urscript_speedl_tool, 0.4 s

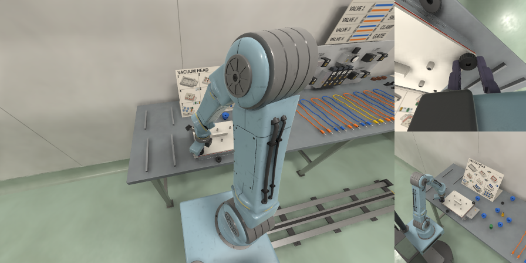R 23 548 370, 0 100 0, -52 0 -85, 28. Base. Camera 624, 0 75 66, 100 0 0

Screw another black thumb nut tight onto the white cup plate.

speedl(in_tool([0.004, 0.000, 0.000, 0.00, -0.01, 0.23]), a=5)
rq_move(189)
set_base([0.000, 0.000, 0.000])
